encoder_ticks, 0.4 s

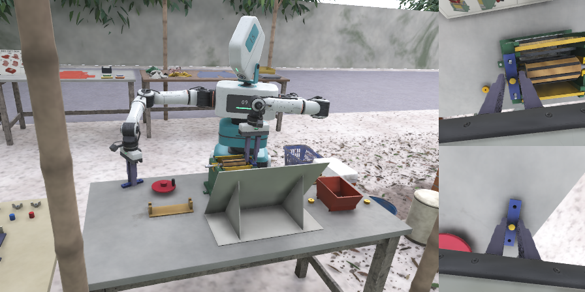R joints 97 66 -111 74 -83 76 51, 486 -504 16, 0 0 -100, -70 -71 0, 21. L joints 101 19 -89 96 101 -94 -82, 429 36 159, 0 0 -100, 36 -93 0, 30. Torso joints 289. Base. Camera 1764 -42 748, -93 -5 -37, -7 100 5
3150,2801,781,2887,1106,2915,2628,21,3202,2265,1038,3138,3202,981,1117,30,289,0,0,2048

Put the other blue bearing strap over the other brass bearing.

3222,2792,774,2952,1107,2975,2631,0,3238,2281,1065,3122,3235,939,1148,30,290,0,0,2048
